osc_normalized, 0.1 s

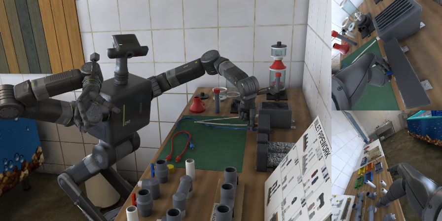R 364 -413 306, 87 -10 -49, -16 -99 -7, 96, tips 15 -12 123, 21 106 124, 4 106 125, -13 107 122, -28 104 102. L 581 260 49, 14 -19 -97, 44 -87 23, 9, tips 14 -35 124, 23 -59 126, 6 -58 125, -10 -42 57, -22 -41 51. Base. Camera 1102 -1052 669, -57 75 -35, 81 58 -7

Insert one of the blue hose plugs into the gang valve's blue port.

[0.002, -0.002, -0.001, 0.000, 0.000, 0.000, -1.00, 0.000, 0.000, 0.000, 0.000, 0.000, 0.000, 0.000, 0.000, 0.000, 0.000, 0.000, 0.000, 0.000, 0.000, 0.000, -0.020, -0.002, -0.012, 0.003, 0.008, -0.019, 0.65, -0.003, 0.034, 0.006, 0.000, -0.023, 0.003, 0.003, -0.025, 0.003, 0.000, 0.000, 0.000, 0.000, 0.000, 0.008, 0.000, 0.000, 0.000]
